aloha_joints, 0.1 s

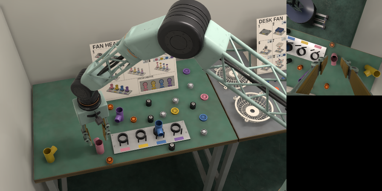R joints 33 55 85 0 41 -132, 780 -482 913, -1 0 -100, 99 17 -1, 58. Torso joints 215. Base. Camera 758 383 2144, -14 -64 -75, -98 22 -1
[0.569, 0.956, 1.482, -0.008, 0.713, -2.303, 0.33, 0.215, 0.000, 0.000, 0.000]

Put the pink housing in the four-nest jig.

[0.570, 0.954, 1.493, -0.003, 0.696, -2.303, 0.33, 0.215, 0.000, 0.000, 0.000]
